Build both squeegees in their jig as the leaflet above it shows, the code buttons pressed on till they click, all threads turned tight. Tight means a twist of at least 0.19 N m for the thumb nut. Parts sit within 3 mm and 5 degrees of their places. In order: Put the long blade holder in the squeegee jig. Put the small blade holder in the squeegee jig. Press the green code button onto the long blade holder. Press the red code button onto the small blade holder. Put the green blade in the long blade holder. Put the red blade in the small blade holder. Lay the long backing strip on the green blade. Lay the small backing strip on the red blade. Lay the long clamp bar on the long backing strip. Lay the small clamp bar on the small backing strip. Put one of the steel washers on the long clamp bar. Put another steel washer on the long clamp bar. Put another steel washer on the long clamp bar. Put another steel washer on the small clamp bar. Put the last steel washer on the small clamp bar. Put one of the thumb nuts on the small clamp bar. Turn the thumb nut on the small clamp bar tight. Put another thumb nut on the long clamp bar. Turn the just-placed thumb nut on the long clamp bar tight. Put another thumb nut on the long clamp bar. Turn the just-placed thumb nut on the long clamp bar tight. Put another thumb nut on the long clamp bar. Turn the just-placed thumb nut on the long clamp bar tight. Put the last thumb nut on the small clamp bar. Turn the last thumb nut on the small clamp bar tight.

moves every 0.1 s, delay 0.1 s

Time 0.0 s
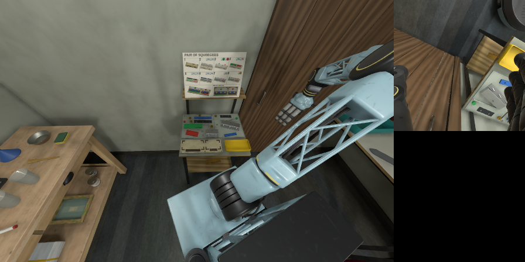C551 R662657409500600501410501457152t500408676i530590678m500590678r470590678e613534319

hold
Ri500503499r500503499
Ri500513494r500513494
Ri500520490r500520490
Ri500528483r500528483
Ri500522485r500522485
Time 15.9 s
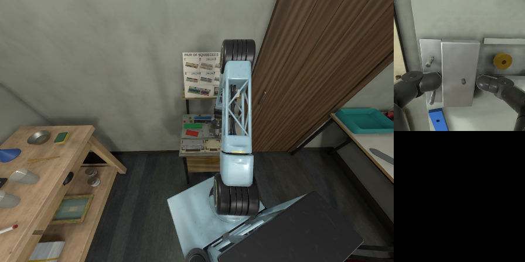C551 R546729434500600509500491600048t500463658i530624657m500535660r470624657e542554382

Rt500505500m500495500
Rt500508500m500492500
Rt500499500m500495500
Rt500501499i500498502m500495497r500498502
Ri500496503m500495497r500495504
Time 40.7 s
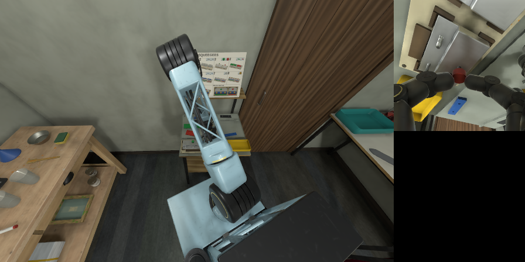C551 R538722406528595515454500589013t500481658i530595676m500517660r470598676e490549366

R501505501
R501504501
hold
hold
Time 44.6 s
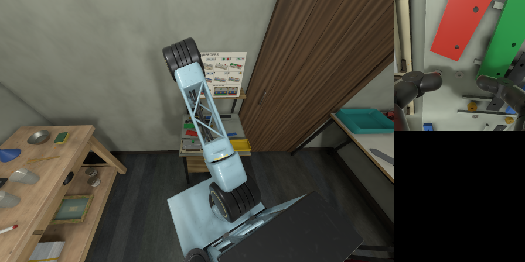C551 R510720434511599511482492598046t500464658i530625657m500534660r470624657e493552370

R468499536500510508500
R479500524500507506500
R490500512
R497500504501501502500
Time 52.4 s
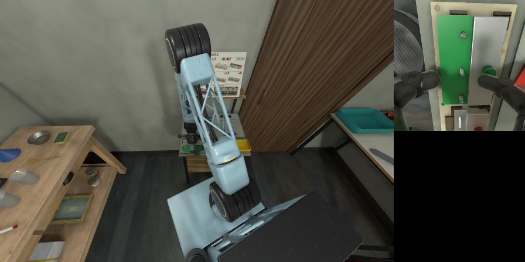C551 R497721392501600505500494600052t500461662i530624658m500537664r470624657e498540361

R499501555501516500500t500502498i500501499m500500499r500499500e481515507
R499504558501510500500t500501500i500499500m500497498r500499501e481520511
R499506556501505500500t500503500i500494505m500494497r500494505
R499507552t500499499i500501499m500501498r500502498
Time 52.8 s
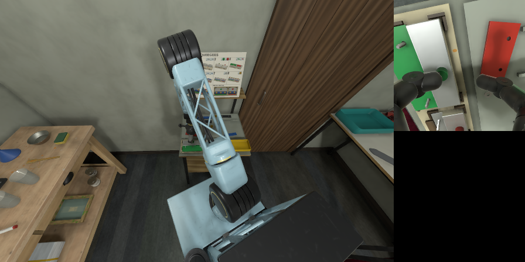C551 R496720412502600506521494598047t500464660i530623658m500534662r470623658e492545363

R500505540t500500499m500500498r500502498
R500503527t500498499m500504500r500505496
R500502513t500499499m500502500
Ri500501499
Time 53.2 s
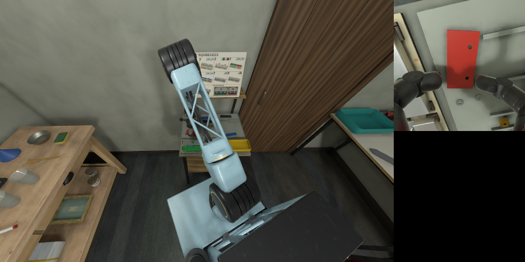C551 R496722430502600506523494597046t500464659i530624657m500533660r470625657e489552369

hold
hold
hold
R500509500
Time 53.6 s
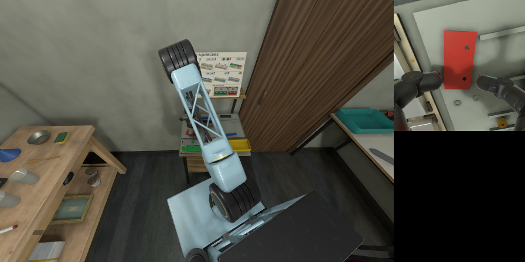C551 R496723430502600507523493597047t500463658i530624657m500534660r470625657e490553369

R499518500
R500522500
R500518501
R501510500
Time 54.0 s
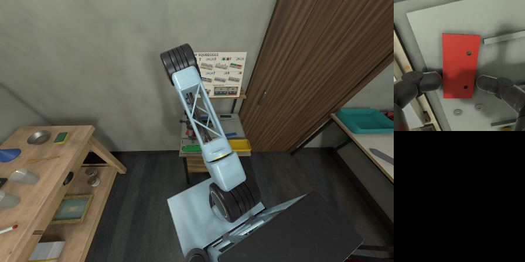C551 R496729430502600507523493597047t500463658i530624657m500534660r470625657e490557372

hold
hold
R500499500t500501500m500498500
Rt500504500m500495500
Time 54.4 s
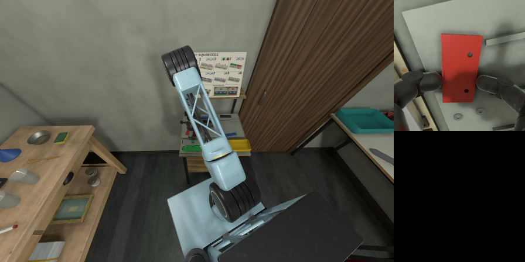C551 R496731430502600507523493597047t500463658i530624657m500534660r470625657e490559374

Rm500495500
Rm500495500
Rt500499500m500498499
Rt500501499i500497503m500494497r500497502
R500500500i500495504r500495504
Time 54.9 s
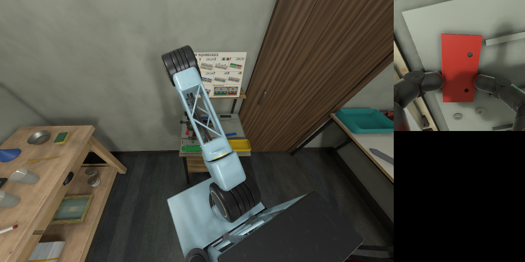C551 R496731430501600507523493597042t500465658i530624657m500531661r470625657e490558374

R500496500t500504499i500494505m500493498r500494505
R500491500i500493505r500492506
R500487500i500495504r500492506
R500486499t500505498i500494504m500492498r500492506
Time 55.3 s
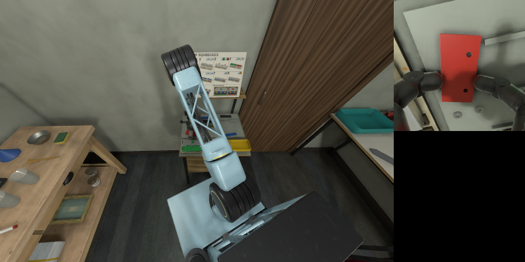C551 R496730430501600507523493597042t500465658i530619661m500530660r470620661e490557373

R500484499i500494504m500492497r500492505
R500484499t500506498i500493505m500491497r500492505
R500489500i500494504m500490496r500492505
Rt500507498i500494504m500489496r500492504
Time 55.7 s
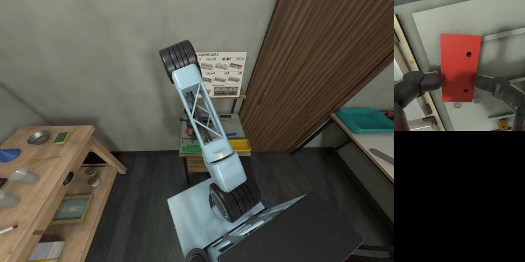C551 R496723430501600507522493597042t500465658i530611667m500530661r470608669e490553370

R500500500t500507497i500492505r500492504
Ri500492504r500493504
Ri500492504r500495503
Ri500493504r500496502
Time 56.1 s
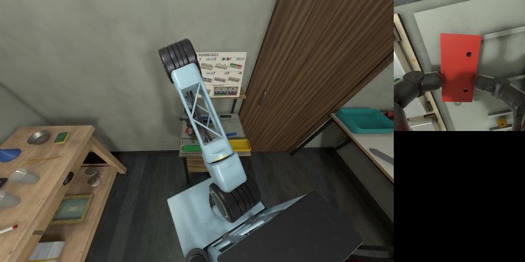C551 R496722430501600507523493597042t500465658i530603672m500530661r470599674e490552369

R505500498
R514499493500498500500
R528498487499496500500
R541497482499494500500
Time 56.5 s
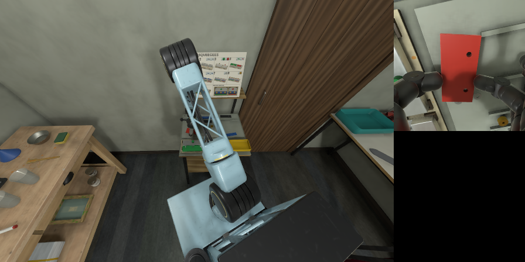C551 R498722428502600507521493597042t500465658i530596676m500530661r470595676e492551369

R550498477498493500500
R553497476498493500500
R553497475498493500500
R553497475498493500500
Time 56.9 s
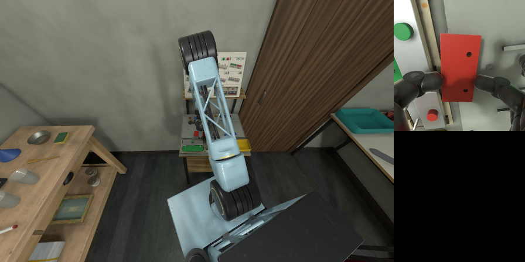C551 R514721421501600505513495599042t500465658i530596676m500530661r470595676e508546372

R553497475498493500500
R551497476498493501500
R543498480499494500500
R531499485499496500500
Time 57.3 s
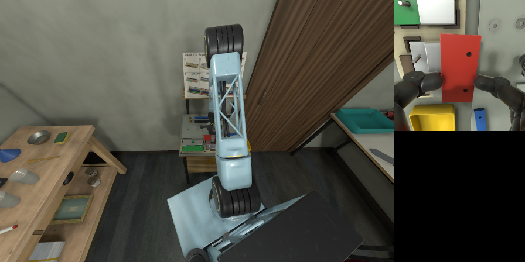C551 R538720410501600503502497600042t500465658i530596676m500530661r470595676e529541372

R517499492499498500500
R507499497499499500500
hold
hold
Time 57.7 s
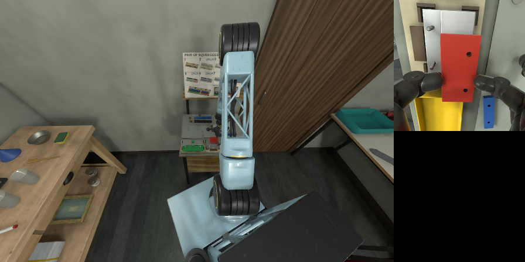C551 R547720406500600502497498600042t500465658i530596676m500530661r470595676e537540371

R495500490
R490500479
R486501471499500500500
R485502471
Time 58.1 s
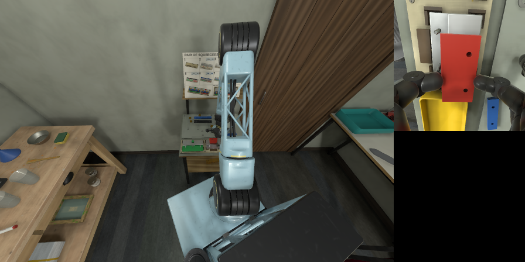C551 R545720402500600502497498600042t500465658i530596676m500530661r470595676e536539370

R488504477
R493505485499500500500
R497506493
R499506498
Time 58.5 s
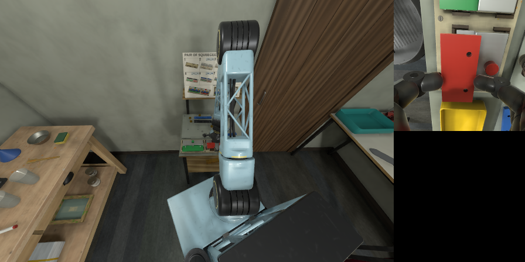C551 R541721392501600501497499600042t500465658i530596676m500530661r470595676e535539370

R500504500
hold
hold
hold
R500502500
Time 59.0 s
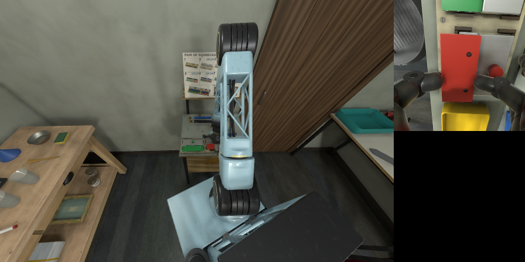C551 R540723392500600500497500600042t500465658i530596676m500530661r470595676e536540371

R500504500t500505498i500499500m500491496
Rt500502499m500497499
Rt500500501i500501500m500501500
Rt500499501i500501500
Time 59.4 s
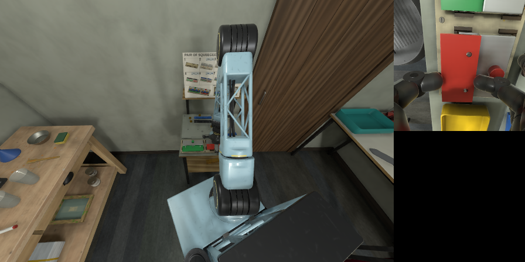C551 R540724392500600500497500600042t500465658i530595676m500530661r470595676e536541372

Rt500499502m500502500
Rt500496505i500509495m500505501r500510495
Ri500517490m500506504r500517491
Rt500498502i500520487m500505503r500517490
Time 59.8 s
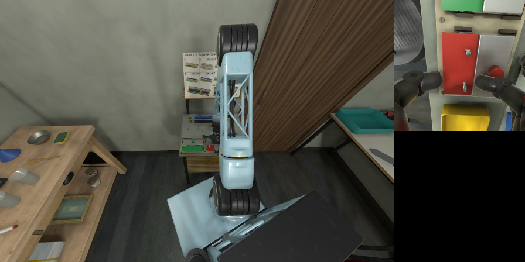C551 R540724392500600500497500600047t500462662i530600674m500533661r470600674e536541372

Rt500500499i500516489r500516489
Rt500500498i500513491r500514490
Ri500509493r500511492
Rt500499499r500506495
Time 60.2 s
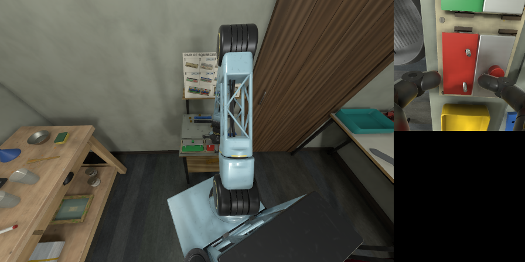C551 R540724392500600500497500600052t500461662i530621660m500537664r470620661e536541372

Rr500502498
R500498501r500502498
R499490505501503500500
R498482514503507501500t500498503m500502503
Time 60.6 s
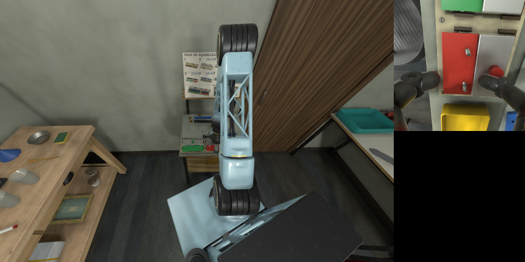C551 R540724392500600500497500600052t500461661i530624658m500537664r470622660e536541372

R495481533506517502500t500495508m500505508
R493485552508526503500t500493512m500508513
R491488563510532504500t500494511m500503509
R491488565511533505500m500504506
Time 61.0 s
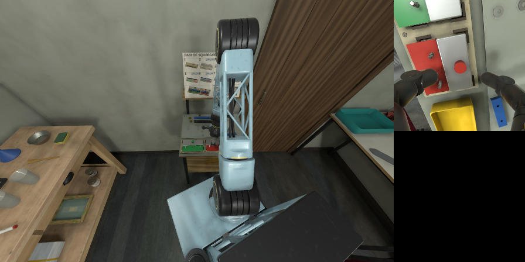C551 R538716408499600509526491596066t500455671i530624657m500545674r470623659e534537368

R491488565511533507500
R490488567511533508500
R490489567511532509500
R491490566511530510500t500501500
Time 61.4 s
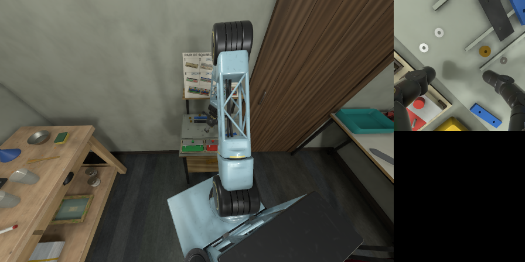C551 R534711435497597525568484571072t500451676i530624657m500547678r470623659e531539370

R493499564509524509500t500499500e502519518
R495509561506517507500t500499500
R495516548504508503500
R499515532
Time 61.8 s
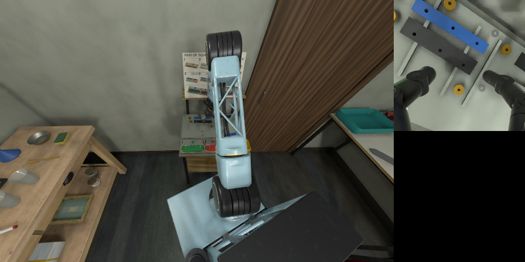C551 R531712461496594535588487545072t500451676i530624657m500547678r470623659e528547376

R501509515502500500500
hold
hold
hold
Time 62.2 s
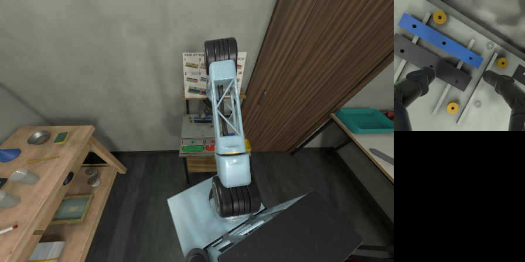C551 R531716467496593536588486545072t500451676i530624657m500547678r470623659e526553381

R500507504499500500500
R499514508
R498517507499500499500
R500513504
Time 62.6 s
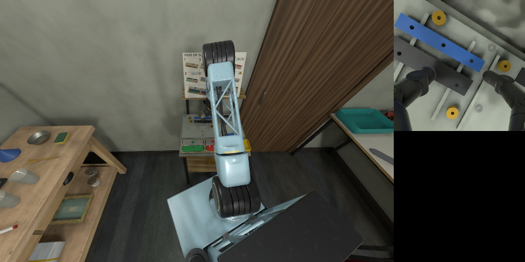C551 R531719469496593535588487545072t500451676i530624657m500547678r470623659e525556383

R501510501
R501509501500500500500
hold
R499502499
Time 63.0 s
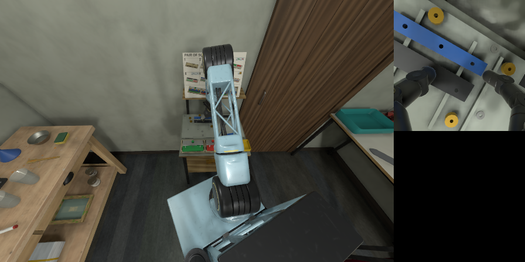C551 R531723470497594535588487545072t500451676i530624657m500547678r470623659e525560386

R495502494
R492502488
R489501484
R489500483t500499501
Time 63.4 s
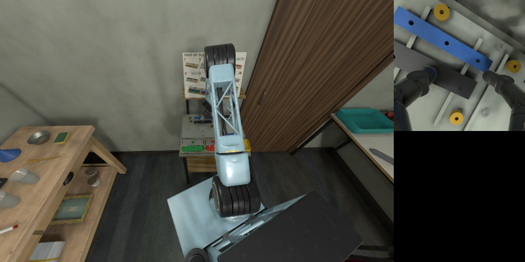C551 R529723466496594535588487545071t500452675i530624657m500547678r470623659e526559385

R491500483
R493501482t500499501
R495501481
R498501481t500497500
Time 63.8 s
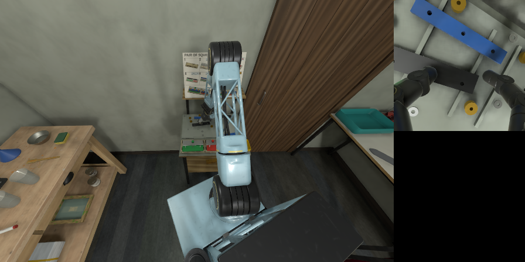C551 R526723460497593535589486544070t500453676i530624657m500547678r470623659e530556383

R500501482
R501501483t500497500
R501501489
hold
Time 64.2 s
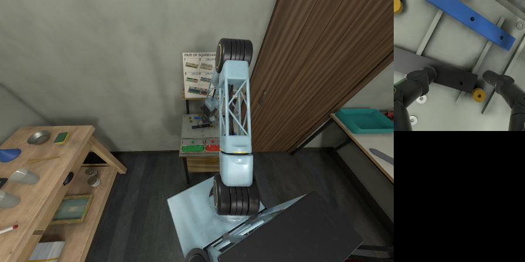C551 R525723453497593535589486544072t500452676i530624657m500547678r470623659e538553382

Rt500498500
hold
R500500499
R500491498500501500500
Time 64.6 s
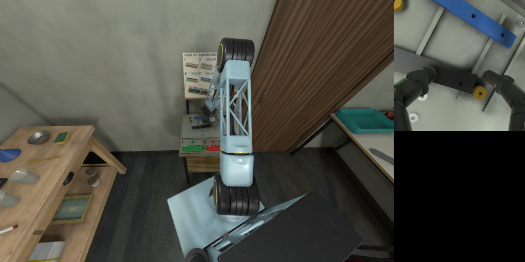C551 R526723452496594535589487545072t500451676i530624657m500547678r470623659e540553382

R499483496499503500500t500501498m500498497r500502498
R497485496498509502500t500506493m500494492
R495495497497515503500t500509488m500491488
R496501500496519504500t500511484m500490485e447503496
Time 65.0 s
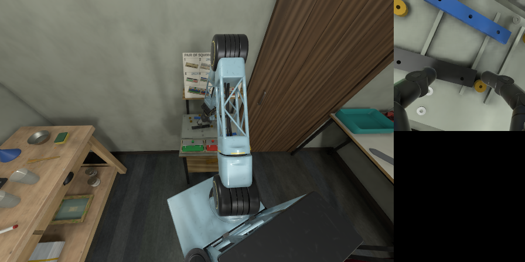C551 R525718451497594534592489537064t500454672i530624657m500542673r470622659e533549379

R494501500496521504500t500511488m500490490e443506495
R493501498496524504500t500508492m500497494e444509494
R494502498496525503500t500505497m500497499e447511494
R494502498496526503500t500501502m500498499e450513493
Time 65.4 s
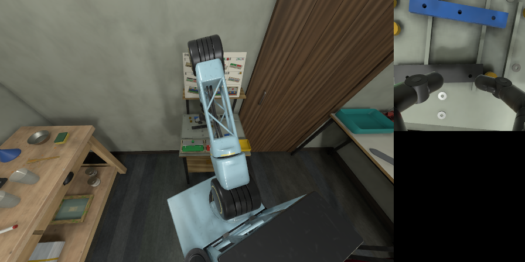C551 R523719450500596530599497511043t500466659i530624657m500532660r470622659e513551377

R493502499497526503500t500493510i500498502m500494499r500501499e448516492
R493501499497527503500t500493506i500501499m500498500r500502498e445520491
R493502498497528502500t500500498e445523490
R492502498497531502500t500504494i500501499
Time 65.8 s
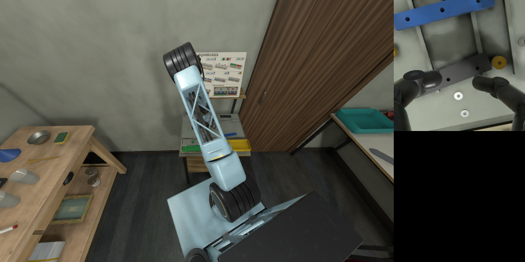C551 R520720450505597523595502469042t500463663i530624658m500528660r470621660e493557374

R491502499497534502500
R491503499498535501500t500503498
R492503498498535500500r500505496
R492503498499535500500
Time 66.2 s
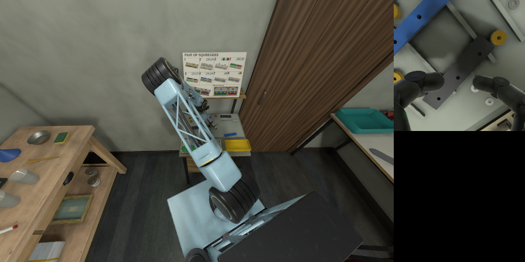C551 R517721449511598515569503428038t500467658i530625657m500529660r470621660e472568369

R492502499499535500500r500503497
R492503498500533499500
R494502499500526499500
R496502499500517499500
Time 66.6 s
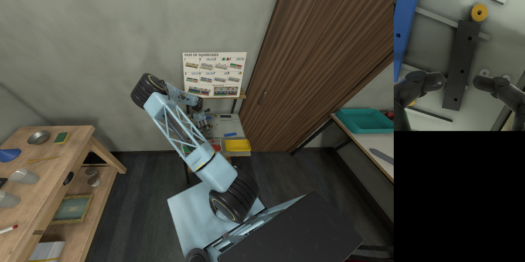C551 R513721448517598508528503404038t500468658i530625657m500529660r470625657e458580365

R499501500500508499500
hold
R500500499500500500500
hold
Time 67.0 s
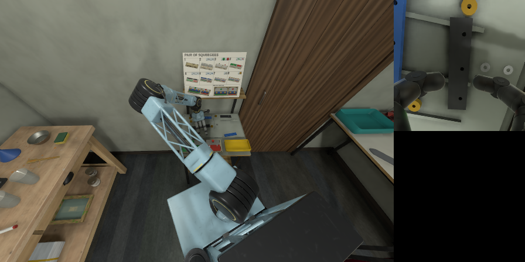C551 R513722448519598506517503402038t500468658i530625657m500529660r470625657e454585364

hold
R502509501
R503518501
R504522502e501515508
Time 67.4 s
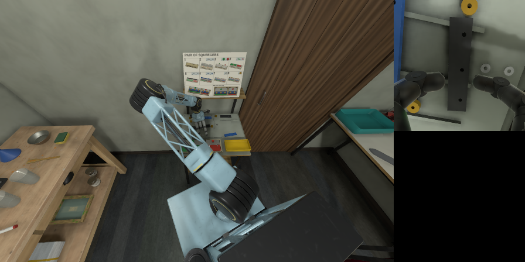C551 R513724448519598506517502401038t500468658i530625657m500529660r470625657e454585364

R503518502e501513507
R502510501e501507504
R501504500e501501501
Re500498499
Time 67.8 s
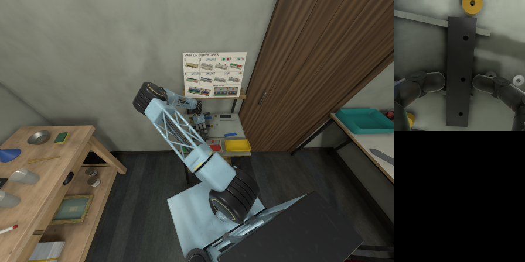C551 R514730448519598506517502402038t500468658i530625657m500529660r470625657e455591367

Rt500502500m500498500
Rt500505500m500495500
Rt500505500
Rt500504500m500495500
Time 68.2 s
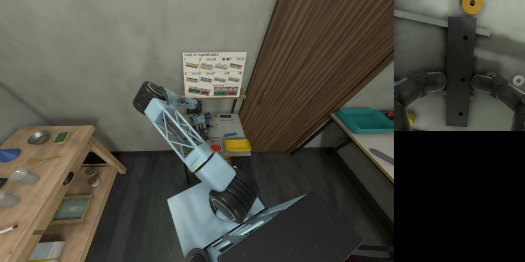C551 R514730448519598506517503402032t500470658i530625657m500526660r470625657e455590367

Rt500503500m500499500
Rt500499500m500499500
Rt500501499i500497503m500495498r500496503
Rt500503497i500493506m500491496r500493506
R500499500t500502498i500493506m500495498r500493506
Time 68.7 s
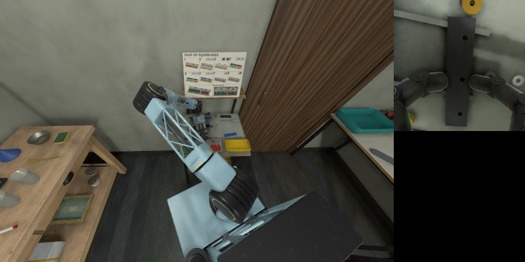C551 R514730448519598506517503402029t500472658i530624657m500524660r470624657e455590367

R500496500t500504498i500493505m500494498r500492506
R500491500t500505498i500493505m500494498r500492506
R500487500i500492506m500493497r500492506
R499485500t500506498i500492505m500492497r500492505
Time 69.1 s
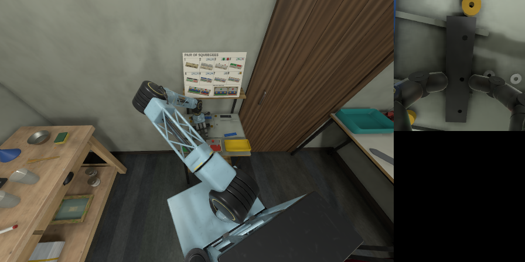C551 R514728448519598506517502402028t500472658i530614665m500523660r470614665e455589367

R497484499i500492505m500491496r500492505
R497485499t500507497i500493504m500490496r500492505
R498490499i500492505m500489496r500492505
Ri500492504r500492504
